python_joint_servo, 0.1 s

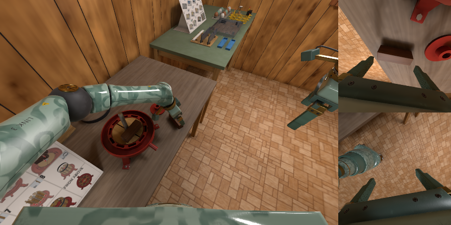R joints 103 80 -89 122 -124 118 138, 365 -371 323, 1 1 -100, 70 -71 0, 110. L joints 76 7 -104 63 91 -54 18, 541 -29 63, 20 -30 -93, 85 53 1, 110. Torso joints 382. Base. Camera 125 1 631, 61 1 -80, 1 -100 0
right.servo_j([1.806, 1.399, -1.560, 2.135, -2.165, 2.066, 2.404])
right.gripper.move(0.110)
left.servo_j([1.325, 0.116, -1.814, 1.099, 1.593, -0.946, 0.322])
left.gripper.move(0.110)
torso.move(0.382)
base.move(0.000, 0.000, 0.000)

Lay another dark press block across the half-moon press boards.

left.servo_j([1.316, 0.112, -1.817, 1.089, 1.583, -0.938, 0.329])
